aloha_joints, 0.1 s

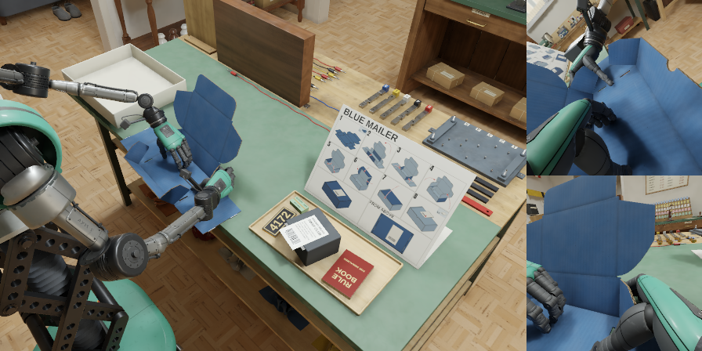R joints 15 28 -38 71 111 -16 -33, 511 -87 839, 15 74 -65, 98 -1 21, 96, tips 25 -16 122, 20 96 127, 4 105 126, -13 106 121, -27 102 103. L joints 44 29 -67 69 89 -51 -64, 466 66 837, 1 -1 -100, -10 99 -1, 74, tips 13 -1 124, 21 -91 126, 3 -90 125, -12 -93 121, -27 -94 107. Torso joints 400. Base. Camera -26 -940 1847, 47 53 -71, 74 -67 0
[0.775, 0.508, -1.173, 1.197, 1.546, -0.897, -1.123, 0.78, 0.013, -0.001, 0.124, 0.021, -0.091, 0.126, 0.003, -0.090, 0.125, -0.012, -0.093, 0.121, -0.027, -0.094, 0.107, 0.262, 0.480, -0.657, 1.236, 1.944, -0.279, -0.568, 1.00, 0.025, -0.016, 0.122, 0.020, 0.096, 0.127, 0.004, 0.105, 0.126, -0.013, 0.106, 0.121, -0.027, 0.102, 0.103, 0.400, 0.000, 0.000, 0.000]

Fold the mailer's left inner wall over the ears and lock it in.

[0.744, 0.545, -1.186, 1.266, 1.497, -0.843, -1.015, 0.78, 0.015, -0.003, 0.125, 0.021, -0.091, 0.126, 0.004, -0.092, 0.126, -0.012, -0.093, 0.121, -0.027, -0.094, 0.107, 0.266, 0.425, -0.597, 1.171, 1.963, -0.371, -0.703, 0.89, -0.002, 0.002, 0.124, 0.022, 0.102, 0.125, 0.004, 0.105, 0.125, -0.012, 0.106, 0.121, -0.028, 0.103, 0.103, 0.399, 0.000, 0.000, 0.000]
